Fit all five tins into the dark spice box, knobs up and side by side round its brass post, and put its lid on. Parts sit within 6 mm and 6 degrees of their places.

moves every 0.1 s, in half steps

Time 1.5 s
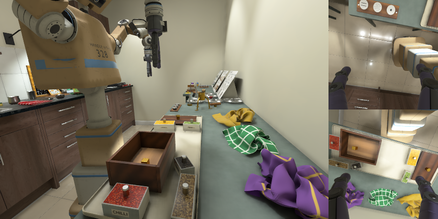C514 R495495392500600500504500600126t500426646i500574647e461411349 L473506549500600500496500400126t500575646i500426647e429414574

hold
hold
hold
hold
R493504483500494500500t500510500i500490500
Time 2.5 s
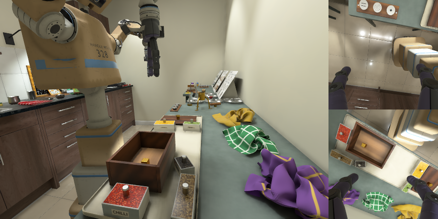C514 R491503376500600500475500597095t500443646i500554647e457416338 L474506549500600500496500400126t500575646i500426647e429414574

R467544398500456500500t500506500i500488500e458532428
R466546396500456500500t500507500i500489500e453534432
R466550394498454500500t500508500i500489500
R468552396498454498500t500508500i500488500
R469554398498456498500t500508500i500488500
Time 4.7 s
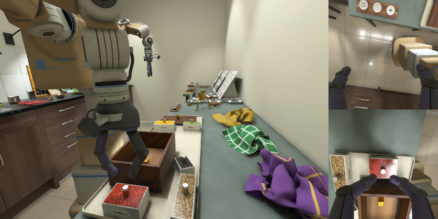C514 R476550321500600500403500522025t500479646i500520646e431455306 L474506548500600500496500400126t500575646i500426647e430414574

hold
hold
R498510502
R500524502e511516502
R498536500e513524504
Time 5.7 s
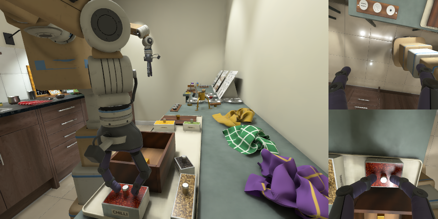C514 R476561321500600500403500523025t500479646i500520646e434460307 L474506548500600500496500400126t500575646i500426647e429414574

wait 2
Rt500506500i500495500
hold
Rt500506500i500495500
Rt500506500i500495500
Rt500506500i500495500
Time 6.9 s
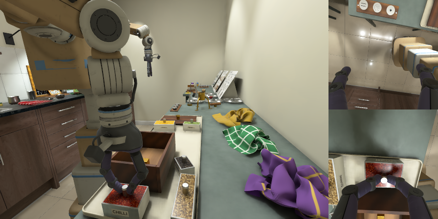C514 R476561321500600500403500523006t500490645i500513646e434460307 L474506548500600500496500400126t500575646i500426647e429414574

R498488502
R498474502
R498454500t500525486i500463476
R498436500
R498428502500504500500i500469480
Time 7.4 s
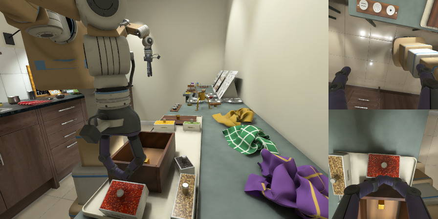C514 R476551321500600500403500523000t500496643i500506643e431458306 L474506548500600500496500400126t500575646i500426647e429414574

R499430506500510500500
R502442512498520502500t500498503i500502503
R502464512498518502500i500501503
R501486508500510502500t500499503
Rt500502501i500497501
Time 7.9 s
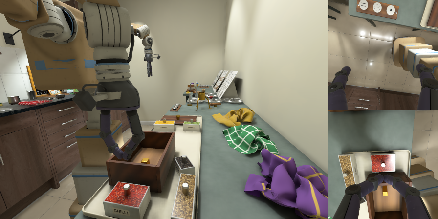C514 R477541323500600500406500534000t500493646i500508647e430455306 L474506548500600500496500400126t500575646i500426647e429414574

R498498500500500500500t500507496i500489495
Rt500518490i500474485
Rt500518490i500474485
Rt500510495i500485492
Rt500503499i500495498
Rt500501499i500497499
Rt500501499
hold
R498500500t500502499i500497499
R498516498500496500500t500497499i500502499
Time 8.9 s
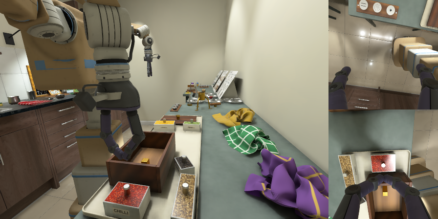C514 R477542323500600500406500533000t500494646i500507646e431455306 L474506548500600500496500400126t500575646i500426647e429414574

R495532497500490500500t500488500i500510500
R495540495500488500500t500484500i500515500
R495536495500488498500i500513501
R497520496
Rt500499500i500502500
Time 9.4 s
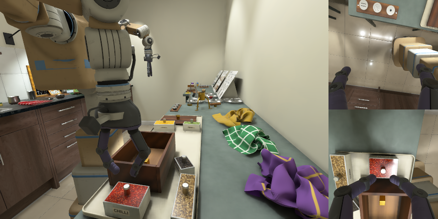C514 R477550322500600500403500525027t500477645i500521647e431458306 L474506548500600500496500400126t500575646i500426647e429414574

hold
hold
hold
Rt500501501i500499500
R496498501
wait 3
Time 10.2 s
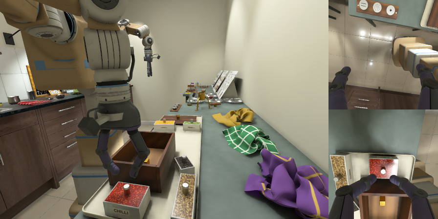C514 R476550322500600500403500526025t500479646i500520646e431458306 L474506548500600500496500400126t500575646i500426647e429414574

R498510500
R498524502
R498534500
R500538500
R498532500
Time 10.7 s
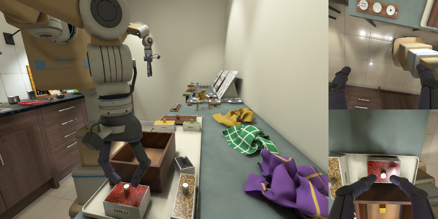C514 R477557322500600500403500526025t500479646i500520646e433460307 L474506548500600500496500400126t500575646i500426647e429414574

R498524500
hold
R498502502
hold
hold
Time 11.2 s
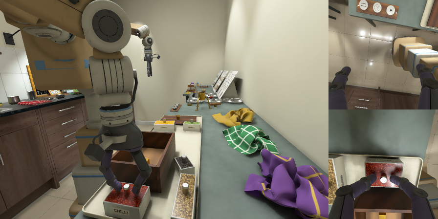C514 R477561322500600500403500526025t500479646i500520646e434461307 L474506548500600500496500400126t500575646i500426647e429414574

Rt500506500i500495500
hold
Rt500506500i500495500
Rt500506500i500495500
Rt500506500i500495500
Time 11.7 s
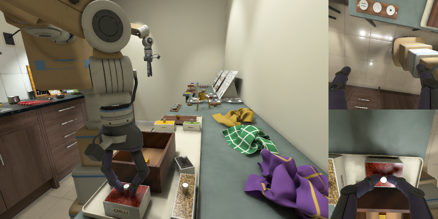C514 R477561322500600500403500526012t500487647i500515647e434461307 L474506548500600500496500400126t500575646i500426647e429414574

Rt500504500i500495500
Rt500510495i500486494
Rt500520489i500472484
R498494500t500527483i500462475
R498480500t500525485
R498462500t500526485
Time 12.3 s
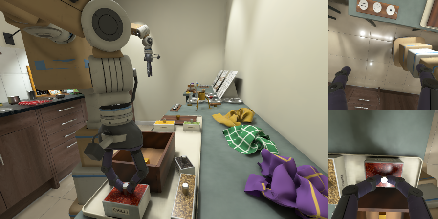C514 R477559322500600500403500526006t500490645i500513646e434460307 L474506548500600500496500400126t500575646i500426647e429414574

R498442500500498500500t500520490i500469483
R498430502500496500500t500515493i500476488
R500428508500484502500t500518491i500472485
R503434516500468502500t500521489i500469482
R509442527500452502500t500523487i500465479
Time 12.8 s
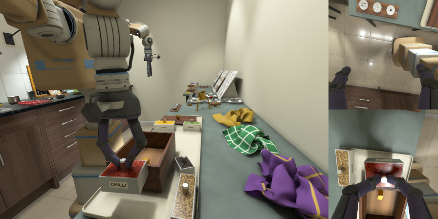C514 R477544323500600500401500514006t500490646i500512646e430456306 L474506548500600500496500400126t500575646i500426647e429414574

R513452538498442502500t500526485i500462476e530468511
R517466548498440502500e544466516
R520478553500438502500e548472519
R519490559500438502500e551482521
R521494559500438502500e553486525
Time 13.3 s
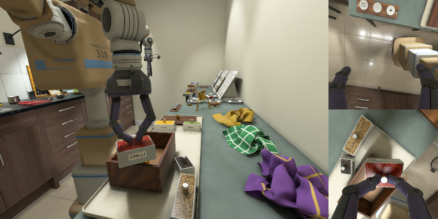C514 R482537335499600499408499461006t500490645i500512646e440450310 L474506548500600500496500400126t500575646i500426647e429414574

R521496559500438502500e554488527
R522498561500438500500e555480532
R519498559500440500500e551472535
R519498557500438500500
R519500558500438500500
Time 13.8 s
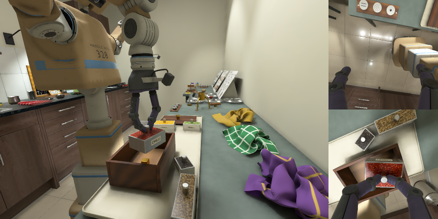C514 R487537349498600498438497422006t500490645i500512646e454445318 L474506548500600500496500400126t500575646i500426647e429415574

R519504556500442500500
R517510548500454500500
R513516536500468500500
R505510517500484500500
R499502506502494500500
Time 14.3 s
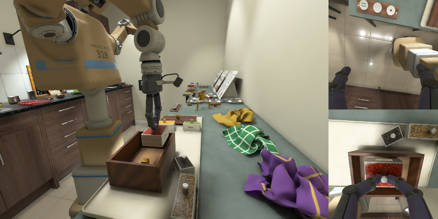C514 R491540361499600497475496403006t500490645i500512646e463445326 L474506548500600500496500400126t500575646i500426647e429415574

hold
hold
R498498498
hold
R498498498
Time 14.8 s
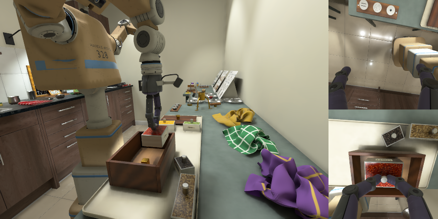C514 R491540361499600498475497403006t500490645i500512646e462446326 L474506548500600500496500400126t500575646i500426647e429415574

R497498496
hold
hold
hold
R498500502
R496504503
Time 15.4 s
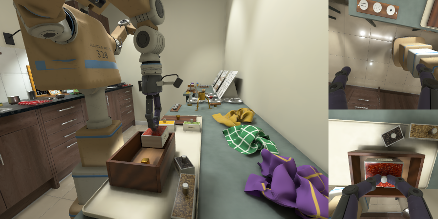C514 R491541361499600498475497403006t500490645i500512646e462446326 L474506548500600500496500400126t500575646i500426647e429415574

R496512501498500500500
R498520498
R500526500
R502526500
R500524500
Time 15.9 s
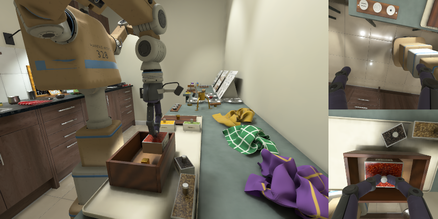C514 R491547361499600497475496403006t500490645i500512646e464449327 L474506548500600500496500400126t500575646i500426647e429415574

R500520498
R498518498
R498520498
R496524501
R496526501
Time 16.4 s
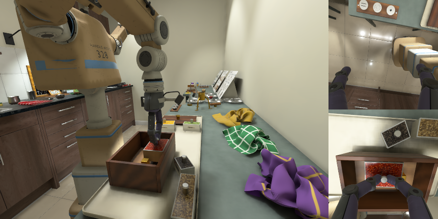C514 R491553361499600497475496403006t500490645i500512646e466453328 L474506548500600500496500400126t500575646i500426647e429415574

R498526500
R498524498
R498518498e505510507
R500510500e507502503
R498504500e504500501
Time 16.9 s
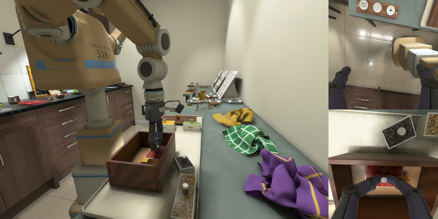C514 R492559361499600497475496403006t500490645i500512646e467456329 L474506548500600500496500400126t500575646i500426647e429414574

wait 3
Rt500519490i500470483
Rt500507497i500489495
Rt500499500i500501500
Rt500497500i500503500
Rt500496500i500504500
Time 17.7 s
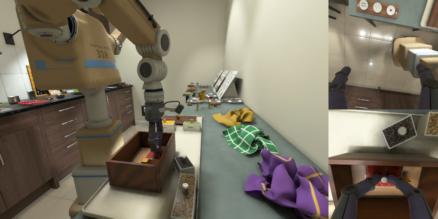C514 R491559361499600497475497403011t500487646i500515647e467456329 L474506548500600500496500400126t500575646i500426647e429414574

hold
Rt500497500i500501500
hold
R498496500t500498500
R498482500
R498464500t500496500i500503500
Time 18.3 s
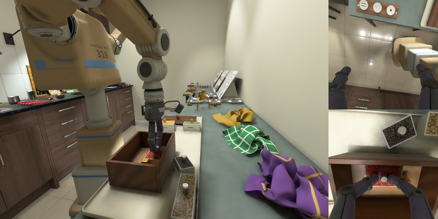C514 R491558361499600497475497403017t500483646i500517646e467456329 L474506548500600500496500400126t500575646i500426647e429414574

R500444510
R501436526500506500500i500503500
R504446556500520500500
R505468582500536500500
R508484598502548500500
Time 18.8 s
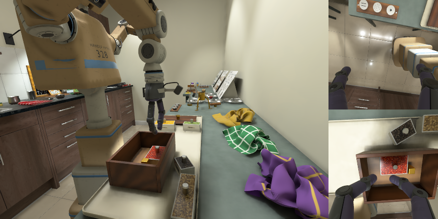C514 R492546372499600497462497407024t500479646i500520646e470449334 L474506548500600500496500400126t500575646i500426647e429414574

R509494602502554500500
R507498604502558500500e546506583
R507498602502558500500
R507496602502558500500
R507498602502558498500e529500590
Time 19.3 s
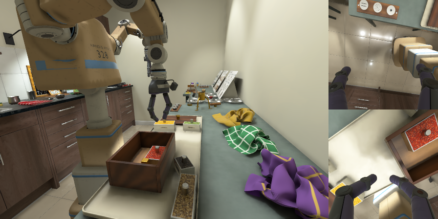C514 R495545398498600499423498437024t500479646i500520646e481451354 L474506549500600500496500400126t500575646i500426647e429415574

R507498604502558498500e523498600
R509498600502558498500
R507498602502560498500
R506500597502558498500e503504593
R506506586502556498500e497504590
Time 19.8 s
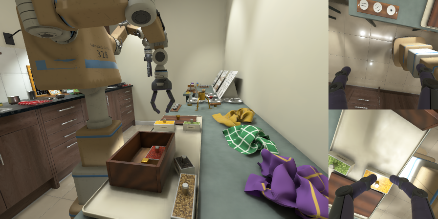C514 R497546426499600500401499484024t500479646i500520646e484452380 L474506549500600500496500400126t500575646i500426647e429414574

R506510574501552496500
R504518552502542498500
R502522530500528498500
R500516510500514498500
hold
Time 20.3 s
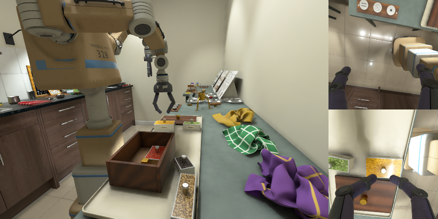C514 R498550438500600499401500516024t500479646i500520646e482457393 L474506549500600500496500400126t500575646i500426647e429414573

hold
R498496498502500500500
R498498498
R497510496
R497524494
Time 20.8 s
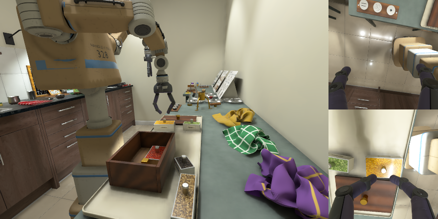C514 R498551438500600500401500517024t500479646i500520646e482458392 L474506549500600500496500400126t500575646i500426647e429414573

R497534496
R497536496
R498532498502500500500
R495524497
R495512497
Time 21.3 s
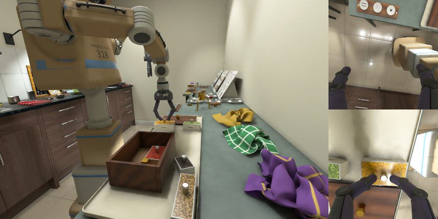C514 R498560438500600501401500517024t500479646i500520646e482464393 L474506549500600500496500400126t500575646i500426647e429414573

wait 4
R498496498
hold
R498496498
hold
hold
Rt500504500i500495500
hold
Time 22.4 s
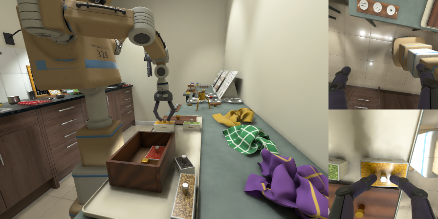C514 R498560438500600501401500517023t500480646i500519646e482464393 L474506549500600500496500400126t500575646i500426647e429414573

Rt500504500
Rt500504500i500495500
Rt500504500i500495500
Rt500504500i500498500
Rt500504499i500493498
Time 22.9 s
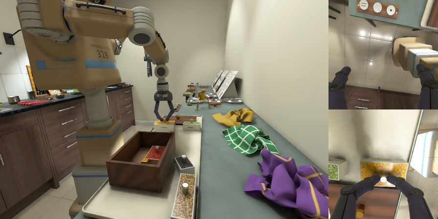C514 R498560438500600501401500517012t500486646i500514647e482464393 L474506549500600500496500400126t500575646i500426647e429414573

Rt500514494i500478490
Rt500522487i500465479
Rt500525485i500463475
R498488498t500526485i500463476
R498472498t500524487
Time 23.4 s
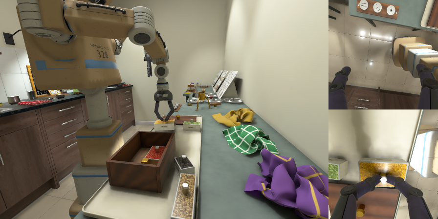C514 R498559438500600501401500517006t500489644i500511646e482464393 L474506549500600500496500400126t500575646i500426647e429414573

R497452494500504500500t500519491i500470484
R497432493500512500500t500513495i500478490
R492418479500526500500i500479490e505442473
R486410460500542500500t500516493i500475487e502422457
R477420433500554502500t500520490i500471484e500428433
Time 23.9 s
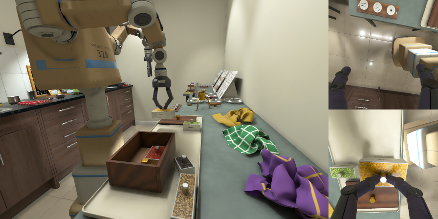C514 R496541433501600501408501538007t500488645i500512646e483451386 L474506549500600500496500400126t500575646i500426647e429414574

R471448408500560502500t500522488i500468481e496444411
R465474389501562504500t500524487i500465478e491466396
R464490385501560504500t500525486i500463476e486486393
R462496385501560504500e479502388
R462500383500560502500t500524486e469506390
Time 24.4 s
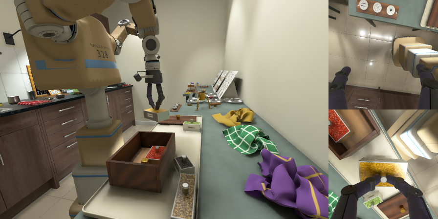C514 R488536405500600502440498580006t500489645i500512646e481443359 L474506548500600500496500400126t500575646i500426647e429414574

R462498383500560502500e457502392
R462498383500560502500
R463498387500558502500
R465498389498558502500
R466500394500560502500
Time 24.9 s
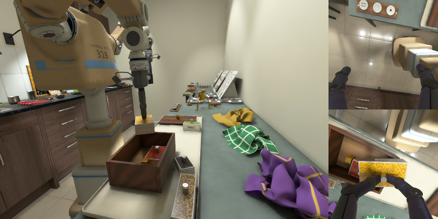C514 R481536378501600503485498599006t500489645i500512646e466445330 L474506548500600500496500400126t500575646i500426647e429415574

R471504410500558502500
R477508431500550500500
R483514452498538500500
R489514474498522500500
R496508489
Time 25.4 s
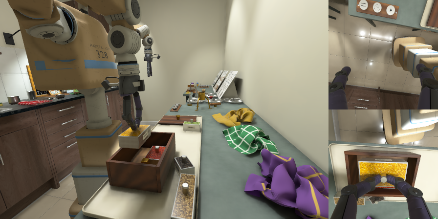C514 R476540361501600503524497597006t500489645i500512646e453450317 L474506548500600500496500400126t500575646i500426647e429415574

R497500496500502500500
R498496500
hold
R498498500
R500502500504500499500
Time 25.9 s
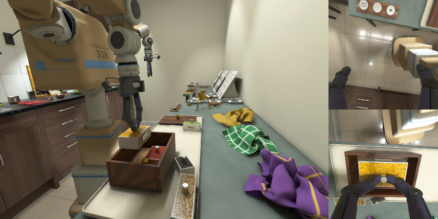C514 R476540361501600503524497597006t500489645i500512646e452450317 L474506548500600500496500400126t500575646i500426647e429415574

R500510502506500501500
R498516500
R496522501
R494526501e507512503
R494526501e507510503
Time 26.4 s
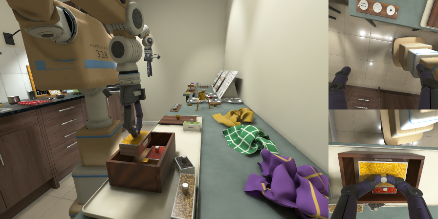C514 R476546362500600505525495597006t500489645i500512646e452453316 L474506548500600500496500400126t500575646i500426647e429414574

R496522501e504510499
R496520501e504512501
R498520500e504512499
R498522500e507510503
R498526500
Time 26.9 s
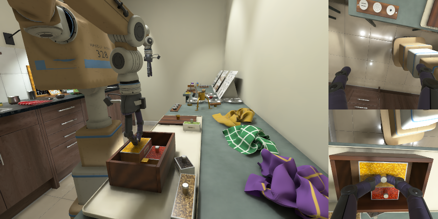C514 R476553362500600505524495597006t500489645i500512646e454456317 L474506548500600500496500400126t500575646i500426647e429414574

R498526500
R498524498
R496520499
R498514500
R498506500
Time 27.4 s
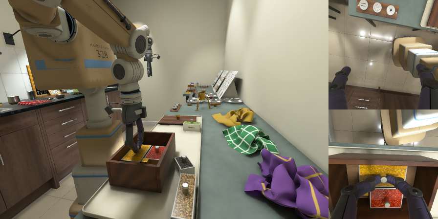C514 R476559362500600505525495597006t500489645i500512646e455460318 L474506548500600500496500400126t500575646i500426647e429414574

hold
R498498500
hold
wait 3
R498498502
hold
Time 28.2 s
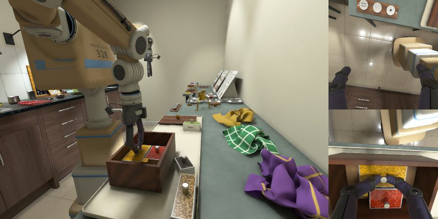C514 R476559362500600505524495597006t500489645i500512646e455460318 L474506548500600500496500400126t500575646i500426647e429414574

hold
hold
Rt500512494i500479490
Rt500499500i500499500
Rt500498500i500502500
R498500498t500497500i500504500
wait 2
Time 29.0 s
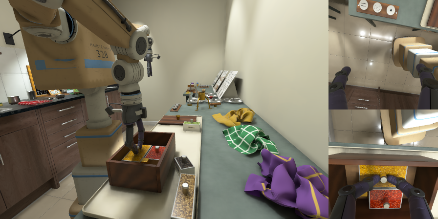C514 R476559362500600505524495597014t500485645i500515646e455460318 L474506548500600500496500400126t500575646i500426647e429414574

Ri500502500
Rt500499500
R498488500t500498501
R498472500t500498501
R504454497502498500500t500495501i500504500
R515438493500496500500
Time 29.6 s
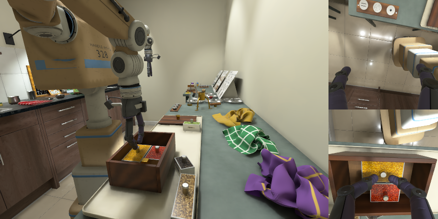C514 R477553362501600506524494597021t500481646i500519646e454458317 L474506548500600500496500400126t500575646i500426647e429414574

R541440482498490500500
R574458470498480500500
R599478461496470501500e536476528
R608490457496462499500e549482542
R599500461494460499500
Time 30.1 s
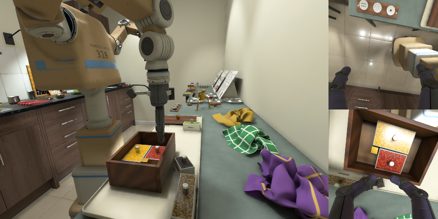C514 R499546353499600504500496600025t500479646i500521646e459451322 L474506548500600500496500400126t500575646i500426647e429415574

R581508466495460497500
R562516474495464497500
R539522482495474497500
R521520490496484499500
hold
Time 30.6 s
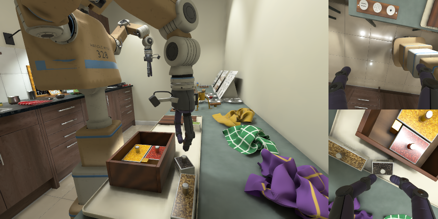C514 R511550349499600501477499597025t500479646i500521646e468453330 L474506548500600500496500400126t500575646i500426647e429415574

R500502498500498498500
hold
hold
R496512501
R496526501
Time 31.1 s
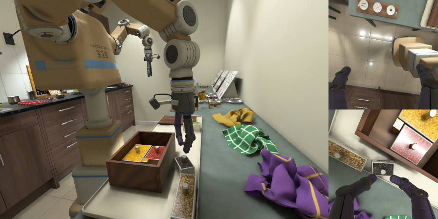C514 R511552349500600501476499597025t500479646i500521646e468454330 L474506548500600500496500400126t500575646i500426647e429415574

R498534498498500498500
R498536498
R498532500
R496524501
R498512498
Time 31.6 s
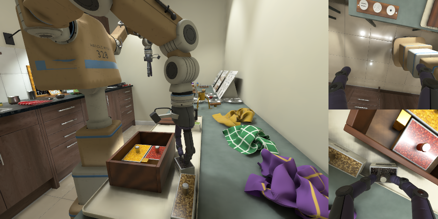C514 R511561349500600500476500597025t500479646i500521646e469459332 L474506548500600500496500400126t500575646i500426647e429415574

hold
R498498500
hold
Rt500506500i500496500
hold
Rt500506500i500496500
Rt500506500i500495500
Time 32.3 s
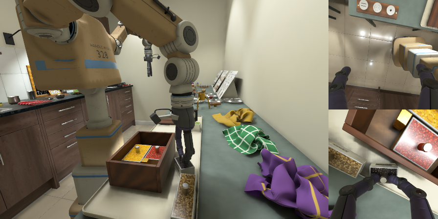C514 R511561349500600500476500597016t500485646i500517646e469460332 L474506548500600500496500400126t500575646i500426647e429415574

Rt500505500
Rt500506500i500495500
Rt500505498i500493498
Rt500515492i500478489
Rt500524486i500466480
